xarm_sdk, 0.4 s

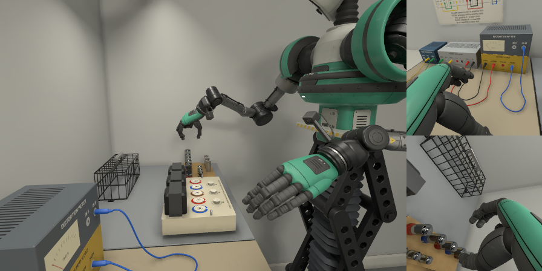R 471 -298 230, -6 -48 -87, 99 -12 0, 54, tips 15 13 125, 24 81 126, 6 81 126, -10 40 66, -21 39 60. L 340 280 200, 50 -32 -81, -78 -57 -25, 96, tips 15 12 123, 21 -106 124, 4 -106 125, -13 -107 122, -28 -104 102. Base. Camera 507 685 411, -9 -98 -18, -100 10 -1
right.set_servo_cartesian([470.8, -298.1, 229.6, -179.9, 29.2, 82.9])
right.set_gripper_position(475)
right.move_thumb(15.2, 12.5, 124.5)
right.move_index(24.0, 81.0, 125.8)
right.move_middle(6.1, 81.5, 125.6)
right.move_ring(-9.6, 40.2, 66.4)
right.move_little(-21.2, 39.2, 59.6)
left.set_servo_cartesian([340.5, 279.5, 200.5, -162.5, -32.4, -63.4])
left.set_gripper_position(850)
left.move_thumb(15.1, 12.0, 123.1)
left.move_index(21.1, -105.7, 124.2)
left.move_middle(4.0, -106.2, 125.3)
left.move_ring(-12.6, -106.9, 121.5)
left.move_little(-28.1, -104.4, 102.2)
base.move(0.0, 0.0, 0.0)

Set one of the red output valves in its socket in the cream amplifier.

right.set_servo_cartesian([477.7, -298.2, 159.9, -180.3, 29.2, 90.3])
right.set_gripper_position(491)
right.move_thumb(15.3, 11.4, 124.5)
right.move_index(24.0, 81.7, 125.8)
right.move_middle(6.1, 82.2, 125.5)
right.move_ring(-9.7, 40.9, 66.2)
right.move_little(-20.9, 38.9, 60.2)
left.set_servo_cartesian([340.2, 279.1, 200.7, -162.5, -32.3, -63.4])
base.move(0.1, 0.2, 0.0)
